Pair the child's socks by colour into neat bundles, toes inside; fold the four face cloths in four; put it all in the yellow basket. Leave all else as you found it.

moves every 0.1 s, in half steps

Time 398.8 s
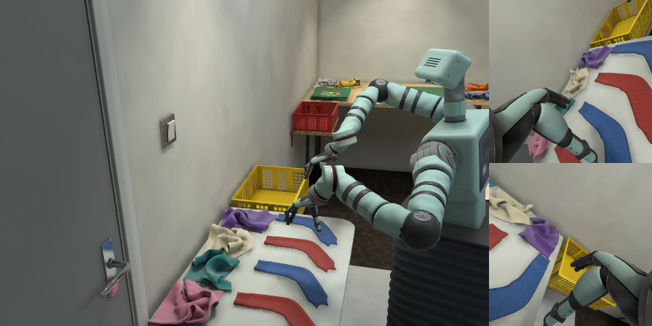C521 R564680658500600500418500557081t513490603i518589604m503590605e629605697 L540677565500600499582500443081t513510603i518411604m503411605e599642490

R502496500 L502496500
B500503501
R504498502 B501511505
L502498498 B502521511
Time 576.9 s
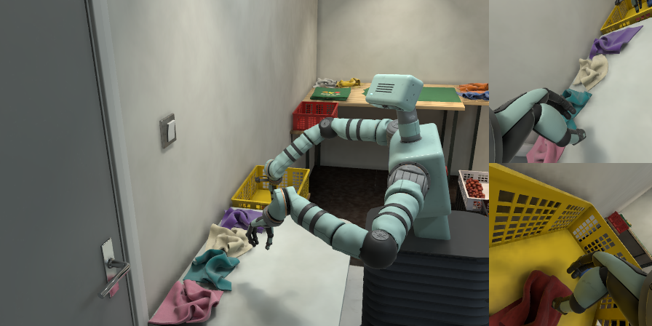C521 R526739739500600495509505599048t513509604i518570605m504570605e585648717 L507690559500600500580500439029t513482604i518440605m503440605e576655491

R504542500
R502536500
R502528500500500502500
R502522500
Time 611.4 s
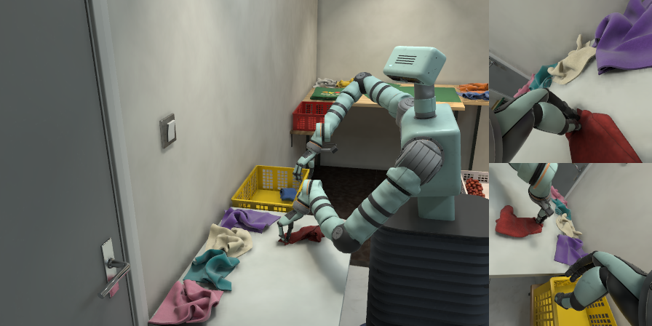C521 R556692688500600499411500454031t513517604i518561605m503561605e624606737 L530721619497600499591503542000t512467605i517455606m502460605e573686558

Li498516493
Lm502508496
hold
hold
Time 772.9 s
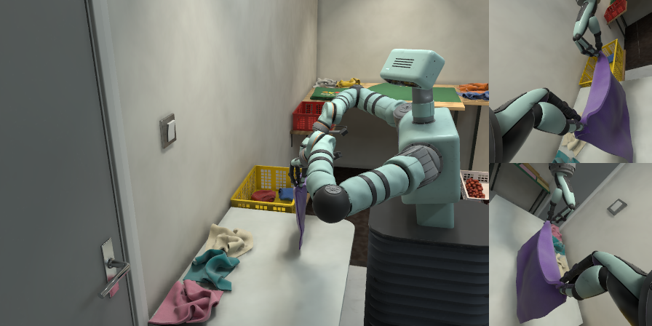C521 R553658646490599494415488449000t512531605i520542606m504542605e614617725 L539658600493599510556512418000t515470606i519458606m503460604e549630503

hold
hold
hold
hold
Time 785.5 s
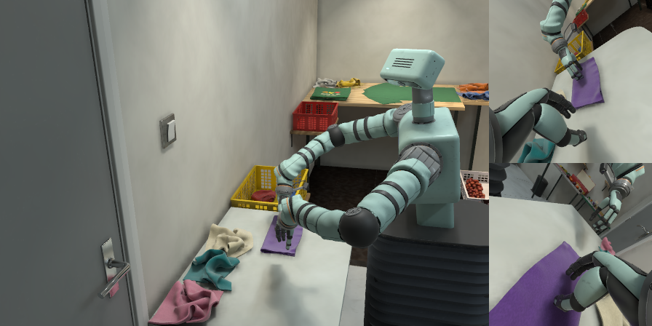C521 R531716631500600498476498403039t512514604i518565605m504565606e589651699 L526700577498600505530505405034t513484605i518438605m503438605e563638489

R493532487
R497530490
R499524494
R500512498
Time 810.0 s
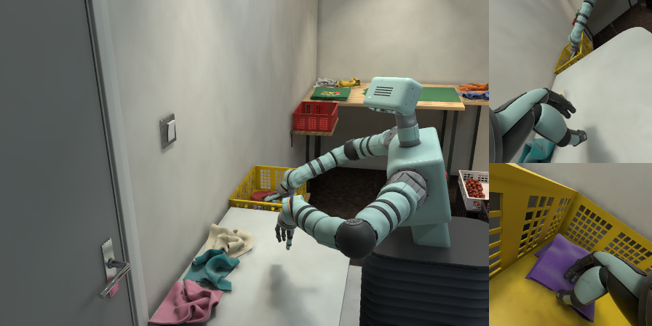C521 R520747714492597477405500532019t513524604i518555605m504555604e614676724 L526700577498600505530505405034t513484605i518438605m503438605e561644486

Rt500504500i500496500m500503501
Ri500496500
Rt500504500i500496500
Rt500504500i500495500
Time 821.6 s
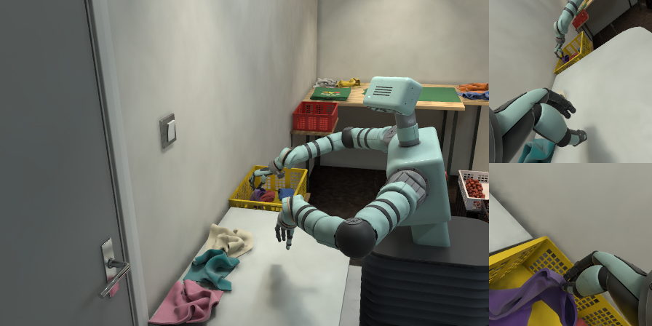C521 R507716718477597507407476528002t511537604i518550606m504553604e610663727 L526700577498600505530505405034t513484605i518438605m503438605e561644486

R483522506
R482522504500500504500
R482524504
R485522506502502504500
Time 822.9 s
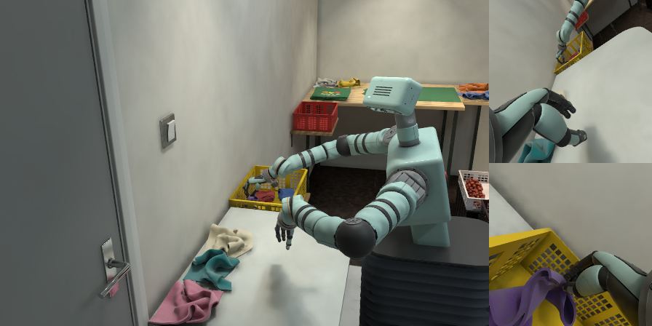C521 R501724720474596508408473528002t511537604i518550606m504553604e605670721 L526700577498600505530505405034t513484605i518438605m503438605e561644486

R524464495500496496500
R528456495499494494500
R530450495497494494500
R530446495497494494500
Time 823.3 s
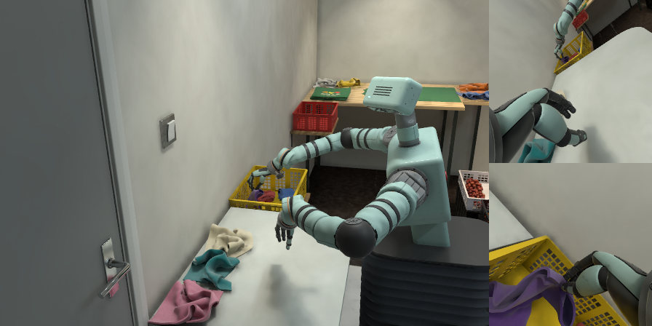C521 R507714718477597506406476525002t511537604i518550606m504553604e609663726 L526700577498600505530505405034t513484605i518438605m503438605e561644486

R530444495497494492500
R528442495497494492500
R525440493499494494500e511454513
R525440493499492494500
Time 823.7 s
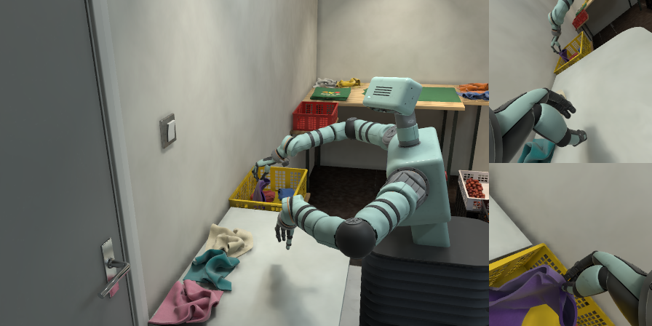C521 R512702717482598504404481521002t511537604i518550606m504553604e614653730 L526700577498600505530505405034t513484605i518438605m503438605e561644486

R523440493497492494500
R521438494498492496500
R519438494500492498500
R517440494500492498500
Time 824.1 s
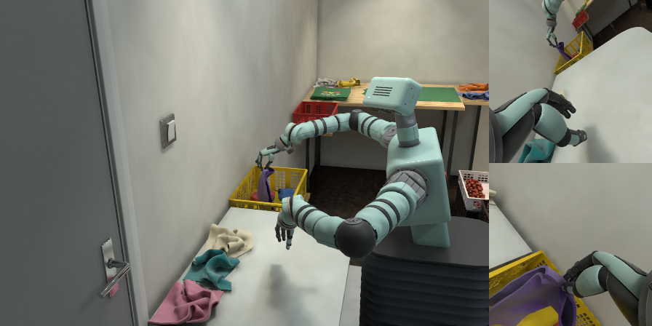C521 R517689716484599503403483515002t512537604i518550606m504553604e618645732 L526700577498600505530505405034t513484605i518438605m503438605e561644486

R517444494498492496500
R516448496500492496500
R510456497500494498500
R508468497500496498500
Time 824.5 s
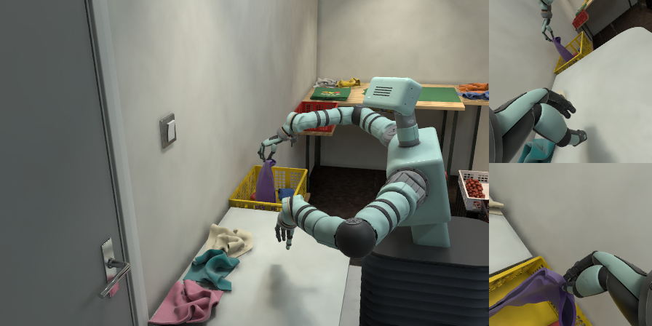C521 R519680715486599502402486510002t512537604i518550606m504553604e620640733 L526700577498600505530505405034t513484605i518438605m503438605e561644486

R506482497
R502492500
hold
hold
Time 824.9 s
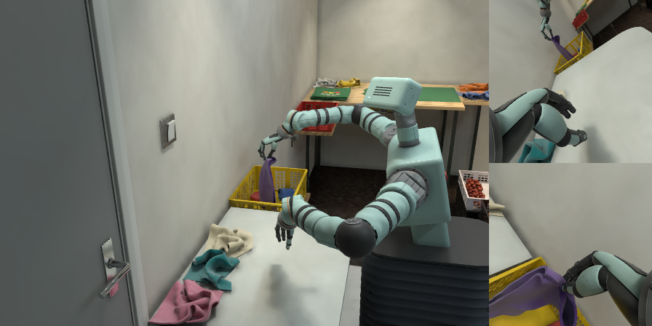C521 R520678715486599501401486509002t512537604i518550606m504553604e620639732 L526700577498600505530505405034t513484605i518438605m503438605e561644486

hold
hold
hold
R504492500 L502500500
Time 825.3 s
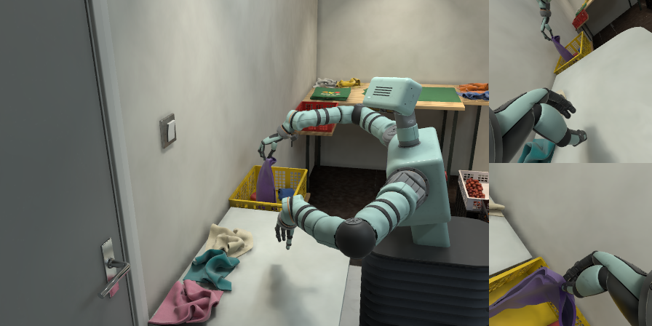C521 R520678715486599501401486509002t512537604i518550606m504553604e620639732 L526700577498600505530505405034t513484605i518438605m503438605e561644486

R504484500e500498498 Le498502504
R504476498500500502500e500494496 Le498500504
R504468498e499488494 Le501498506
R504466500e497486492 Le501498506
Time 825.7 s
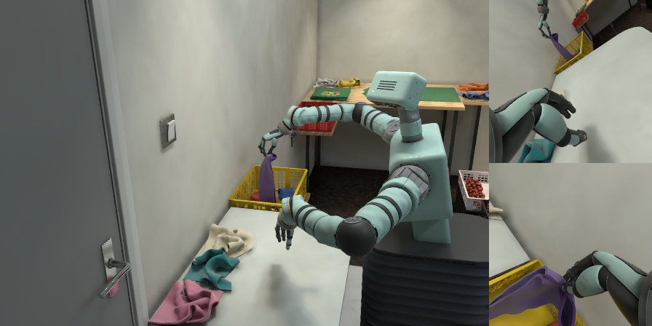C521 R520672715485599502402485509002t512537604i518550606m504553604e621637732 L526699577498600505530505405034t513484605i518438605m503438605e561643486

R502462500e497478490 Le503494508
R502464498e497478490 Le503494508
R502462498e497476490 Le503492508
R500464500e497478490 Le503494508
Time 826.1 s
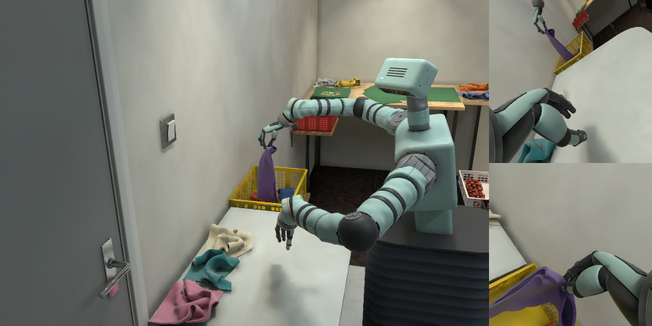C521 R520664715485599502402485509002t512537604i518550606m504553604e621631730 L526700577499600505530505405034t513484605i518438605m503438605e563641488

R500468500e495482490 Le505492508
R502474500e497486490 L502496500e505492508
R502482500 Le503496506
R502488500 L502496500
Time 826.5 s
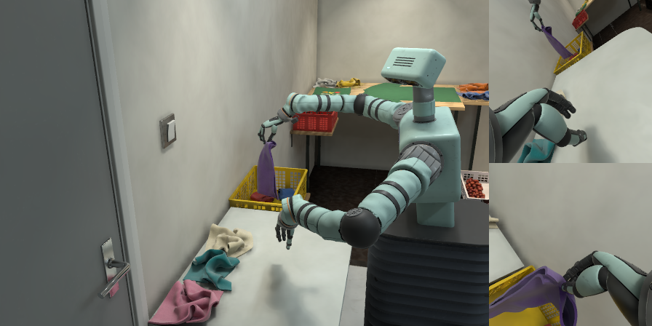C521 R520660715485599501402485509002t512537604i518550606m504553604e621627728 L527700577499600505530505405034t513484605i518438605m503438605e564639489

R500496500
R500496500500500500500
hold
hold
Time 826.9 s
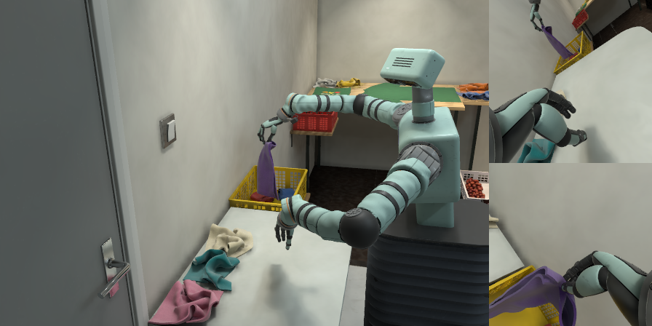C521 R520660715486599501401486509002t512537604i518550606m504553604e621627728 L526700577499600505530505405034t513484605i518438605m503438605e564639489

hold
hold
hold
hold
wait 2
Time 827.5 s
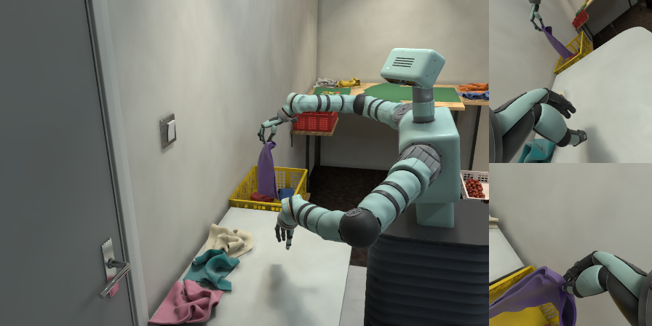C521 R520660715486599501401486509002t512537604i518550606m504553604e621627728 L526700577499600505530505405034t513484605i518438605m503438605e564639489

R510492495500494500500
R517490488500488500500
R524490481500484500500
R530488479500480500500
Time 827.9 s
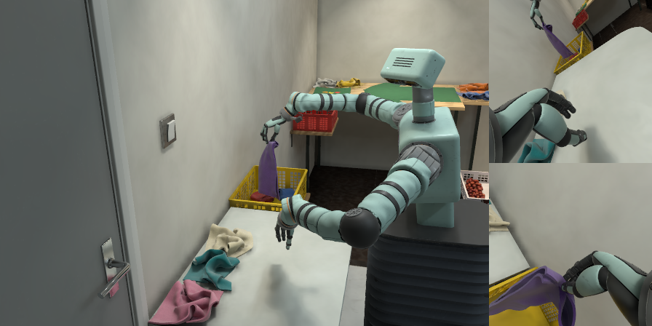C521 R523659712486599500401486500002t512537604i518550606m504553604e624626729 L526700577499600505530505405034t513484605i518438605m503438605e564639489

R533486474500476500500
R537486472500474498500
R537488470498474498500
R537490468498474500500
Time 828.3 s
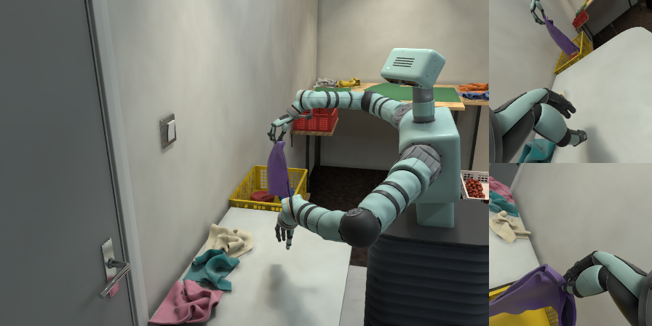C521 R531657705486599497403486481002t512537604i518550606m504552604e629625731 L526700577499600505530505405034t513484605i518438605m503438605e564639489

R539492468500474500500
R539490468500474498500
R539492466498472498500
R539494466498472498500
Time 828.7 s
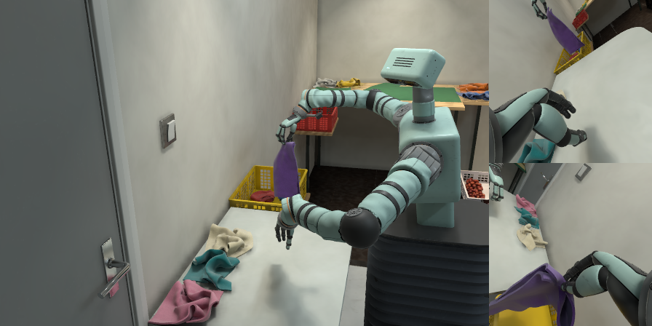C521 R539656698487599494409486461002t513537604i518550606m504552603e635624732 L526700577499600505530505405034t513484605i518438605m503438605e564639489

R541496466500476498500
R542496463500478498500
R544496461500478498500
R548500459500480498500
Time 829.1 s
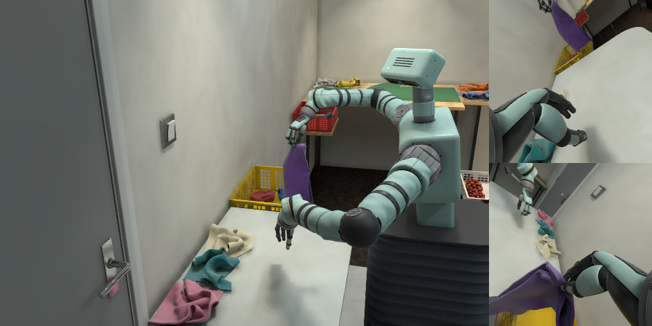C521 R548656690489599493417487446002t513537604i518550606m504552603e639622733 L526700577499600505530505405034t513484605i518438605m503438605e564639489

R550500457500480498500
R550500457500480498500
R548500457500482498500
R546500457502482498500
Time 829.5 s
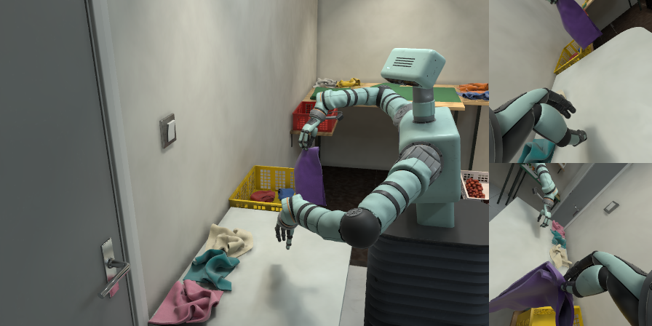C521 R559656680491599492425488435002t513536604i518550606m504552603e644620733 L526700577498600505530505405034t513484605i518438605m503438605e564639489

R542502455502480498500
R536504456500480498500
R526504459500482498500
R516506460500484498500
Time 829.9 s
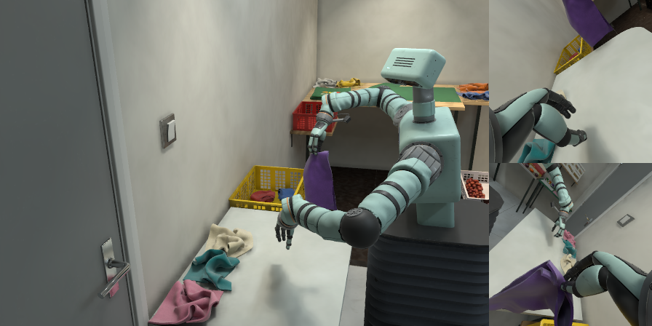C521 R566658671493599492435490425002t514536604i517550606m504552603e643621733 L526700577498600505530505405034t513484605i518438605m503438605e564639489

R508516459500490498500
R504528459502496498500
R500536460
R496540460502502500500
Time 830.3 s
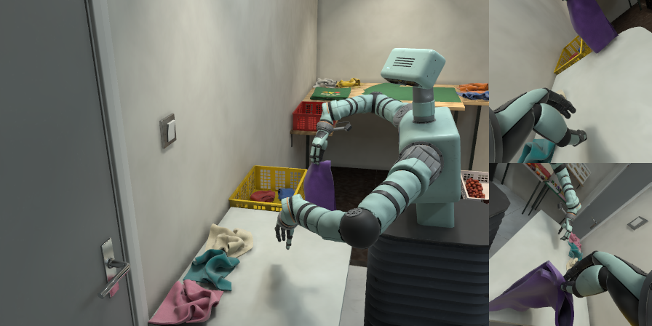C521 R565665662495600493437491423002t514536604i517550606m504551603e636627733 L526700577498600505530505405034t513484605i518438605m503438605e564639489

R490540461502506500500
R486540463500508500500
R482540466500508500500
R477538468500510500500
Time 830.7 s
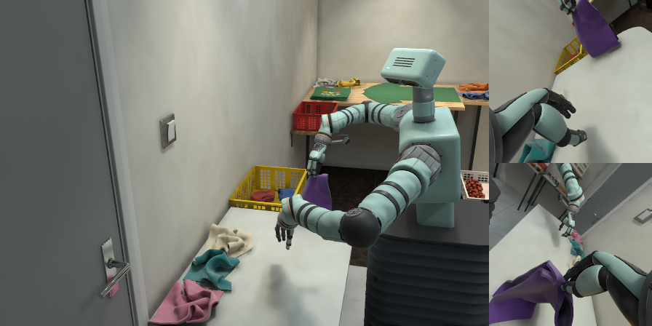C521 R561675654495600494432492427002t513536604i517550606m504551603e627635730 L526700577498600505530505405034t513484605i518438605m503438605e564639489

R475538469500510500500e463550476
R475540470502510500500
R473538475502510500500
R474538479500512500500
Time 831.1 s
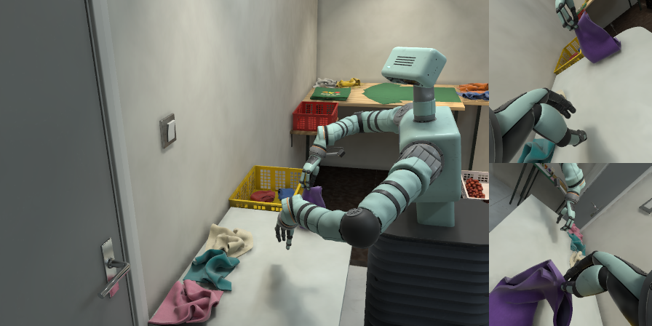C521 R555684647496600495427493432002t513536604i517550606m504551603e619645724 L526700577498600505530505405034t513484605i518438605m503438605e564639489

R474536483500514502500
R474536485502518502500
R474536487500522500500
R475538489500526500500
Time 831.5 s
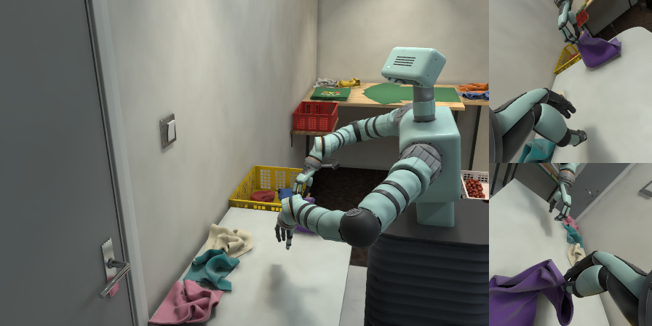C521 R548693644496600496417494444002t513536604i518550606m504552603e615654719 L526700577498600505530505405034t513484605i518438605m503438605e564639489

R473538491502526500500
R471536493502526500500
R471536493500526500500
R469536495500526500500
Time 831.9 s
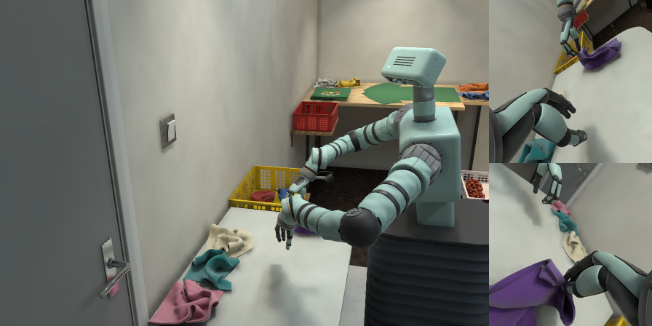C521 R541702642496600497408495462002t512537604i518550606m504552603e611662712 L526700577498600505530505405034t513484605i518438605m503438605e564639489

R468532499502528500500
R468530501502528500500
R468526503502526500500
R467522508500526500500
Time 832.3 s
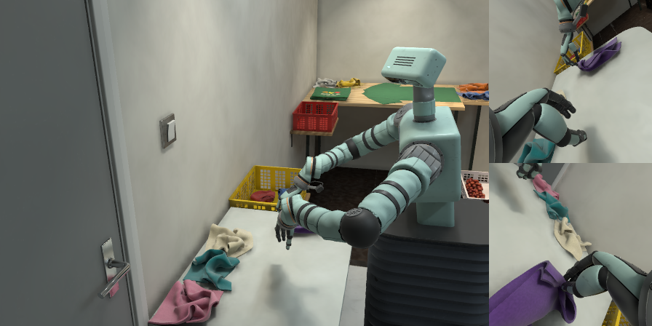C521 R534709642497600499402497481002t512537604i518550606m504552603e608668704 L526700577498600505530505405034t513484605i518438605m503438605e564639489

R463518512500526500500
R461514516500526498500
R460512520500526498500
R456512523502528500500
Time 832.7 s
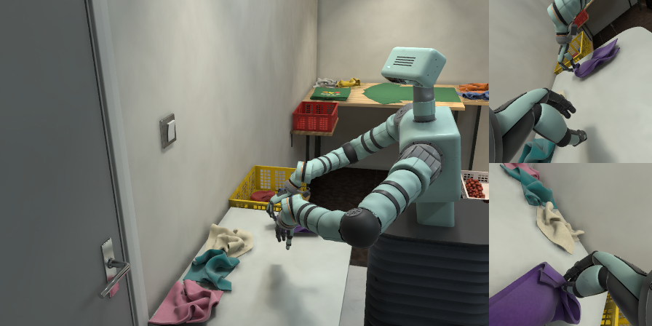C521 R524713646499600499400499501002t511537604i518550606m504552603e604670698 L526700577498600505530505405034t513484605i518438605m503438605e564639489

R452510525502528500500
R452508525500526500500
R453506527500526500500
R453504529500526500500
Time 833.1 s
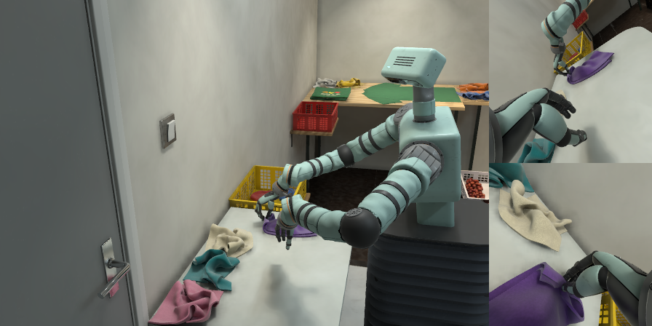C521 R513716652500600500402500522001t511537604i518550606m504552603e598670691 L526700577498600505530505405034t513484605i518438605m503438605e564639489

R453504529500522500500
R453504527502516502500
R455504527502512504500
R455502529500510504500
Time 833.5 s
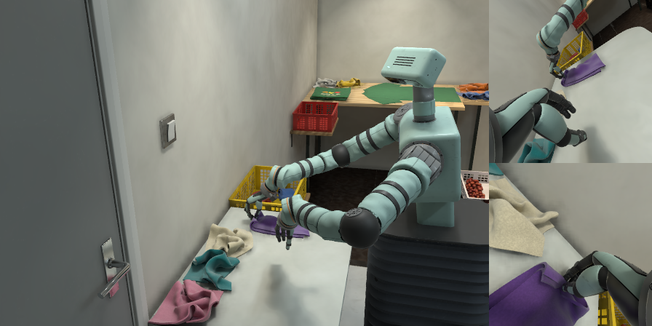C521 R502718658499600500406499534001t511537604i518550606m504552603e592667685 L526700577498600505530505405034t513484605i518438605m503438605e564639489

R455500533501510506500
R455502533503508506500
R459502529502508504500
R463498526500508504500
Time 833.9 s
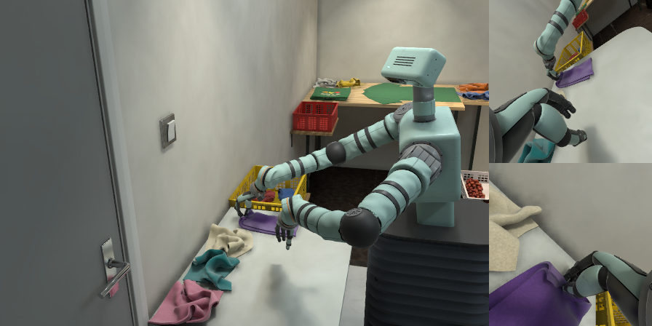C521 R492719664497600501408497540001t510537604i518550606m504552603e586662678 L526700577498600505530505405034t513484605i518438605m503438605e564639489

R470496523500506504500
R480496518500504504500
hold
R500496504
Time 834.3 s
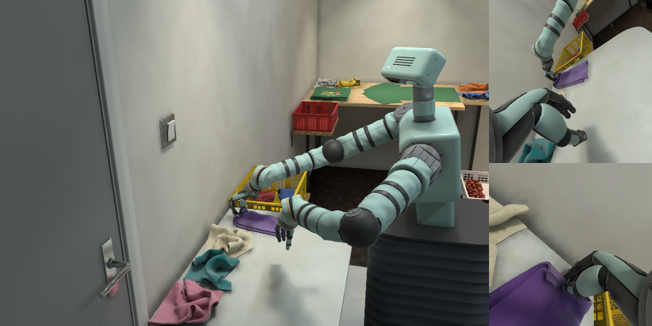C521 R488719667496600501409495542001t510537604i518550606m504552603e582658673 L526700577498600505530505405034t513484605i518438605m503438605e564639489

hold
R504498502
hold
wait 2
R506496503
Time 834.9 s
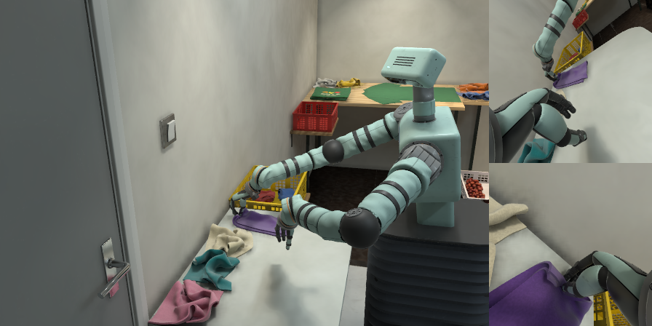C521 R488719667495600502410495542001t510537604i518550606m504552603e582658673 L526700577498600505530505405034t513484605i518438605m503438605e564639489

hold
R504498502
hold
hold
hold
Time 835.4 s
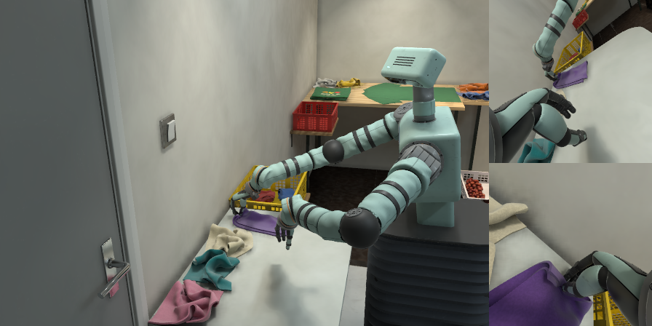C521 R488719667495600502410495542001t510537604i518550606m504552603e582658673 L526700577498600505530505405034t513484605i518438605m503438605e564639489

R502496502t504516493i499486495m500499500
R498496504t503504497i500494497m500501500
R496496504t502490500i500503499m499503501
R496496504t502486501i500507500m499504502
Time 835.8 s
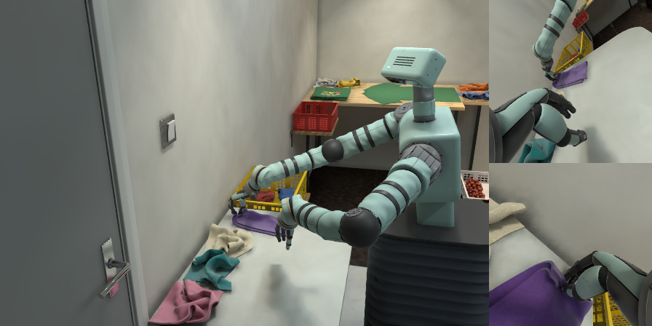C521 R487719668495600502410495542007t511533603i518551605m504554604e582657671 L526700577498600505530505405034t513484605i518438605m503438605e564639489

R496494502t502485501i500508500
R498494502t502487501i500505500
Rt501491500
R504496502t501494500
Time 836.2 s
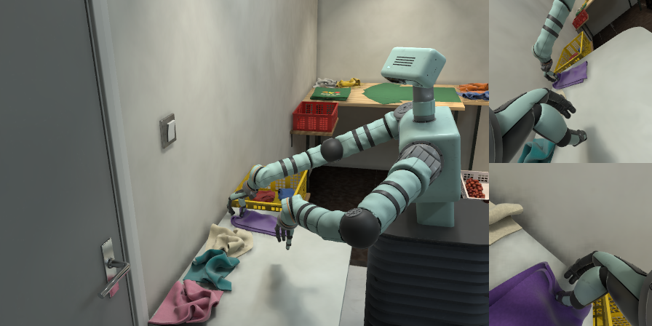C521 R486719668495600501410495542025t513519604i518557605m503557606e580655669 L526700577498600505530505405034t513484605i518438605m503438605e564639489

R504496502
Rt500499500i500499500
hold
Rt500501500
R504496502502500502500t500502500
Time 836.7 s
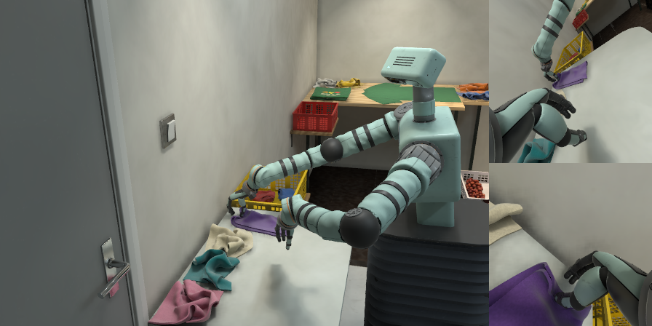C521 R485719668495600501410495542026t513518604i518556605m503557606e580655668 L526700577498600505530505405034t513484605i518438605m503438605e564639489

R496496504503500506500t500503500
R489494507505500510500
R487488509507500513500t499503500
R491482507506498515500
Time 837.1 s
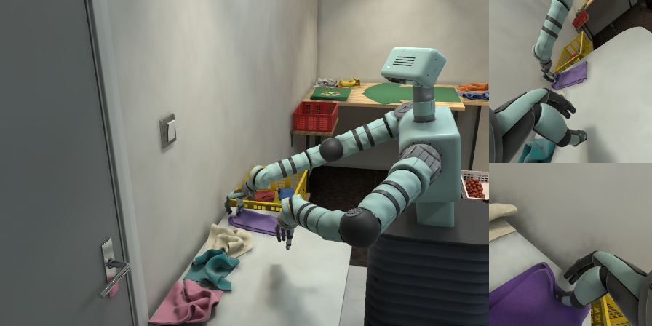C521 R482718670489599506410488542023t513521604i518556605m503557606e579654665 L526700577498600505530505405034t513484605i518438605m503438605e564639489

R500476504503496510500
R506468501500494504500
R508466501500494502500
R508468501e503492528
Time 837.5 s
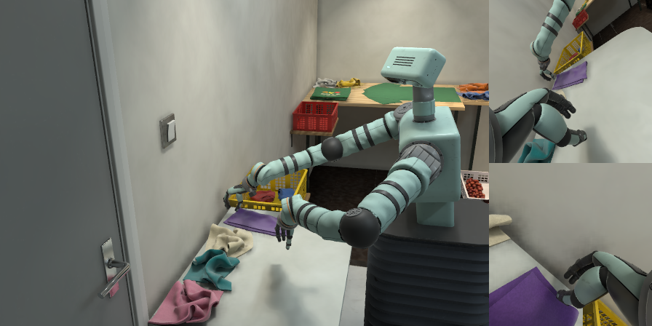C521 R482713670484598507409483538022t513522604i518556605m503557606e581656674 L526700577498600505530505405034t513484605i518438605m503438605e564639489

R506482499500498500500
hold
hold
hold
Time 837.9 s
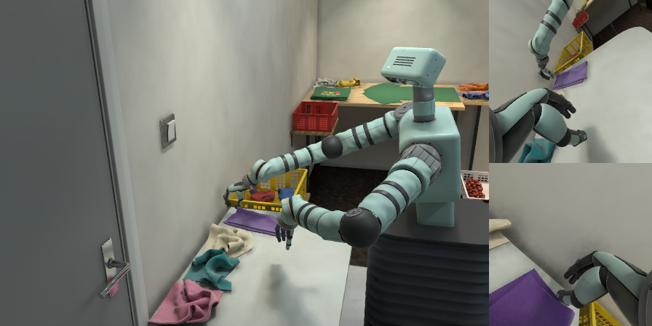C521 R482711670484598507409483537022t513522604i518556605m503557606e582655676 L526700577499600505530505405034t513484605i518438605m503438605e564639489

R516488500498496498500t500498500i500503500m500502499 L505496510500498500500t500498500
R530482499498490498500 L504496518500494500500t500493499i499504500m500502500
R542480500500488496500i500502500m500502500 L505498528498492500500t500497500i500502500
R550476499500484496500 L506500534498490500500t500495499i500503500
